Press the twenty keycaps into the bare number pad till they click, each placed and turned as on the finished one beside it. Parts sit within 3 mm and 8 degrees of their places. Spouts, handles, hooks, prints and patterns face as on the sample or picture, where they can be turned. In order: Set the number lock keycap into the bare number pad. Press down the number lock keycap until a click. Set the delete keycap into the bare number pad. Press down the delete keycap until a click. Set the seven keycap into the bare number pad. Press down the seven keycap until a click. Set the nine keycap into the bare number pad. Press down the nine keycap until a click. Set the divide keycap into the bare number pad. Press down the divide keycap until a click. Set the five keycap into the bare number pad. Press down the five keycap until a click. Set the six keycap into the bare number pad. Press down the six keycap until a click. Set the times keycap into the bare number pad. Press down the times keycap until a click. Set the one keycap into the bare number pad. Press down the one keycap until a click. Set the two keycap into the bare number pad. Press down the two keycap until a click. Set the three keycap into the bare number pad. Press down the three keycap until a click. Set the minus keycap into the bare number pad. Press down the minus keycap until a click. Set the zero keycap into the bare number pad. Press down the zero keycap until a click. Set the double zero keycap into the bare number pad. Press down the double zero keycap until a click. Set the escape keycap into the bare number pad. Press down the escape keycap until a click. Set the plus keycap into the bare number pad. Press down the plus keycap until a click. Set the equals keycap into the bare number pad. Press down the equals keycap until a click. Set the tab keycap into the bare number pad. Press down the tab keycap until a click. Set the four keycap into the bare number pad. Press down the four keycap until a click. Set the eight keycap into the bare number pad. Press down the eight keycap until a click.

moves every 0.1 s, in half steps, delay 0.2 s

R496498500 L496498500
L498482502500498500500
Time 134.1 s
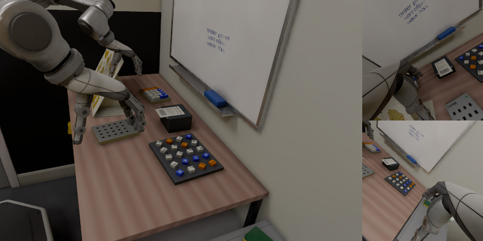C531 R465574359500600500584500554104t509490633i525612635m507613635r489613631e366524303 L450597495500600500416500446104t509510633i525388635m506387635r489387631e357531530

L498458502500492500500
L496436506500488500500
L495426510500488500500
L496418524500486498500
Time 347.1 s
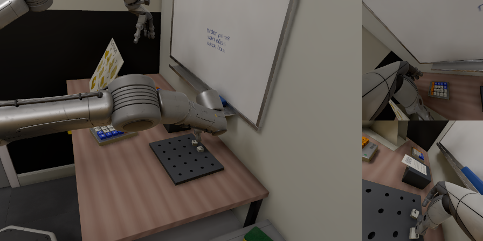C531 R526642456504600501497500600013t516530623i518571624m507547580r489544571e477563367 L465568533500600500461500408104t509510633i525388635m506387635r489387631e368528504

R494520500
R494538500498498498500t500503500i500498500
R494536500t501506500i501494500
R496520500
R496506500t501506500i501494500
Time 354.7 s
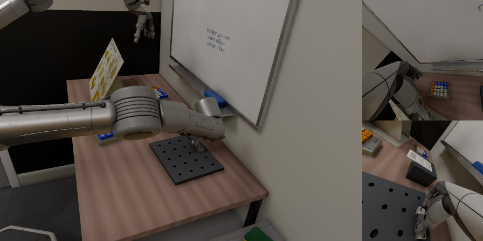C531 R525649457504600500494500600008t517533622i518569624m507547580r490543571e477569367 L465568532500600500461500408104t509510633i525388635m506387635r489387631e368528503

Rt500503499i500497499m500500499r500500499
Rt500504498i500496498m500500497r500500497
Rt501505499i501495498m500500496
R496500500r500500497
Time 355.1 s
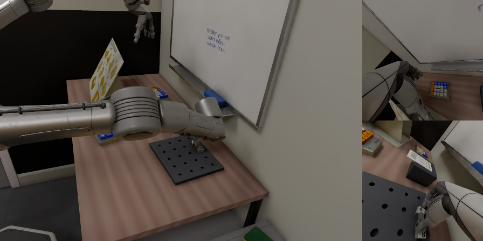C531 R525649456504600500494500600005t517535623i518567624m507547579r490543571e477569367 L465567532500600500461500408104t509510633i525388635m506387635r489387631e368528503

Rm500500497r500500497e497502512
Rt500504499m500500497r500500497e495490520
Rt500504499m500500497r500501498e492484524
R498498500e492488522
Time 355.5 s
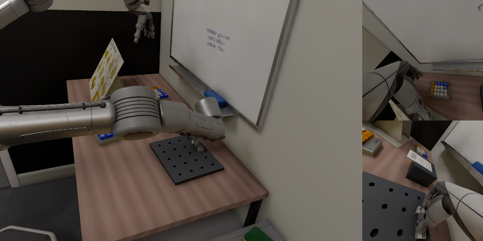C531 R525649457504600500494500600005t517536622i519567624m507547575r490543567e477569367 L465567532500600500461500408104t509510633i525388635m506387635r489387631e368528503

R498492498t500504499m500501499r500501499
R498482498
R496464498
R486448499500504500500
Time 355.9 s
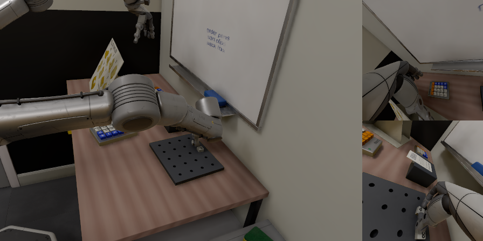C531 R525649457504600500494500600005t517536623i519566624m507547572r490544564e476564370 L465568533500600500461500408104t509510633i525388635m506387635r489387631e368528503

R450444497500516500500
R410450496500528502500
R380462500502538502500
R373474503502540502500
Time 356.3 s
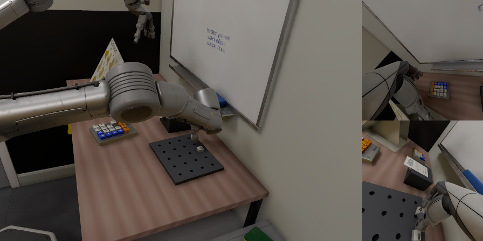C531 R521640456504600500499500600005t517536623i519566624m507548572r490545564e475555366 L465568533500600500461500408104t509510633i525388635m506387635r489387631e368528503

R401488505500530502500
R437496506500518502500
R457500507500514502500
R459496509502512502500
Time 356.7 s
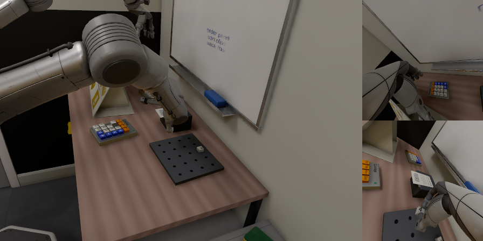C531 R498634457504600501525499597005t517536623i519566624m507548572r490545564e468534364 L465567532500600500461500408104t509510633i525388635m506387635r489387631e368528503

R455492509502512500500e485480517
R456496503500514500500e487484515
R437500506498522500500e486486523
R402500521500534500500e490494529
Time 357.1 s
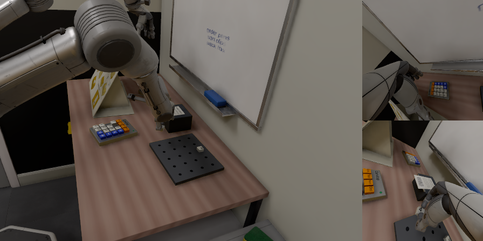C531 R489634459502600502534498594005t517536623i519566624m507548572r490545564e465528368 L465568532500600500461500408104t509510633i525388635m506387635r489387631e368528503

R374502531502542502500e495512540
R363506537502544502500e500532556
R367508541502544500500e484528585
R370510549500544500500
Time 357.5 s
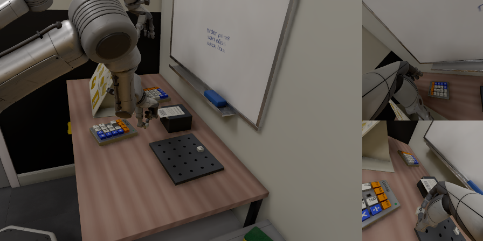C531 R471634462501600501554498584005t517536623i519566624m507548572r490545564e463527372 L465568533500600500461500408104t509510633i525388635m506387635r489387631e368528503

R380514552502542500500
R394516551502538498500e432512618
R419516540502528498500e439514594
R448516528500518500500e460516561
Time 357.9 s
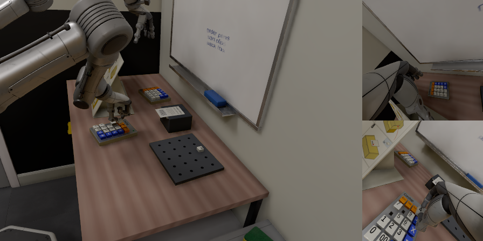C531 R444637472501600502578498563005t517536623i519566624m507548572r490545564e455530393 L465568533500600500461500408104t509510633i525388635m506387635r489387631e368528503

R475512514e482516533
R494506504500502500500
hold
hold
